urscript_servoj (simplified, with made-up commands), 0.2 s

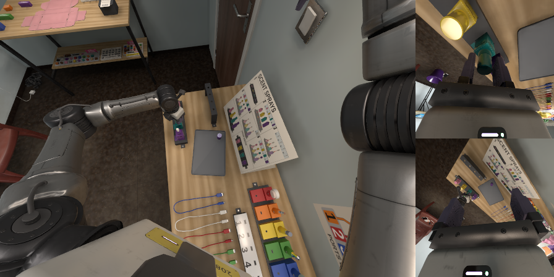R joints 106 -6 -62 41 75 -107 47, 640 44 591, 22 10 -97, 0 -99 -10, 94. L joints 47 55 -65 104 65 -85 35, 471 314 117, 0 0 -100, -19 -98 0, 36. Torso joints 387. Base. Head 24 69. Camera 211 22 750, 33 15 -93, 40 -91 0
right: servoj([1.8571, -0.1068, -1.0799, 0.7128, 1.3058, -1.8612, 0.8202])
right: rq_move(0)
left: servoj([0.8257, 0.9584, -1.1362, 1.8236, 1.1261, -1.4799, 0.6034])
left: rq_move(158)
set_torso([0.387])
set_base([0.000, 0.000, 0.0000])
set_head([0.4154, 1.2014])

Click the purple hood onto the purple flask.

left: servoj([0.8569, 0.9550, -1.1205, 1.8606, 1.1490, -1.5311, 0.6319])
left: rq_move(145)
set_base([0.000, 0.000, 0.0001])
